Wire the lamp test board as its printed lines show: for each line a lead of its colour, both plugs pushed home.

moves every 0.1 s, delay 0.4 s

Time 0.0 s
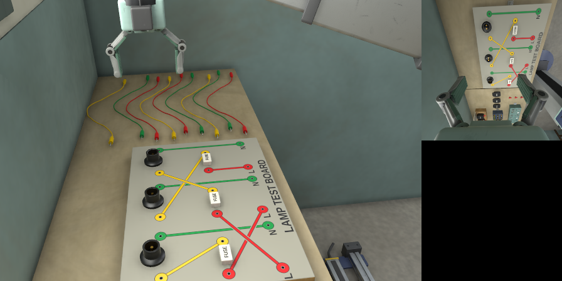C532 R471568414500600500599500512096e494517406

hold
R504500500499502500500
R511500500498505500460
R524500500495511500460
R540500500493517500460
R556500500489524500460
R569500499487530501460
R577500499485534502467
R580500499485535504500
R581499499485536506500
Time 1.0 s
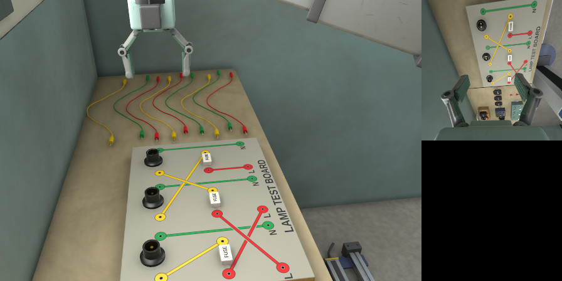C532 R475568413500600497600500505088e500518407

R581500500485536507500
R577500500487534508500
R570500500488532508500
R557500500491526507500
R542500500494519505500
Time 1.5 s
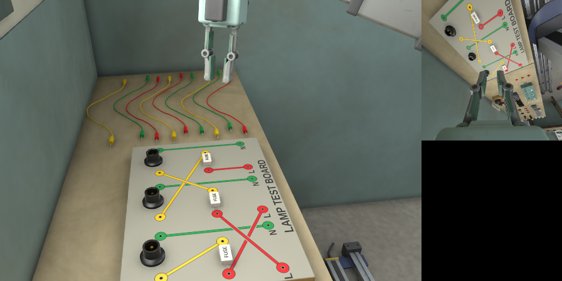C532 R506568413490597479592501460022e533520414

R526500500496512503500
R513500500
hold
hold
hold
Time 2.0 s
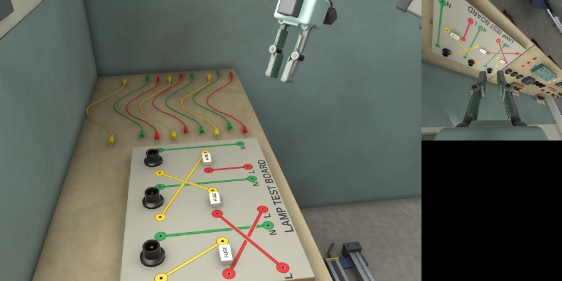C532 R531568413471592473570500428022e568524414

B501500501
B504500506
B511500514
B519500525
R500500501 B527500535
B534499545
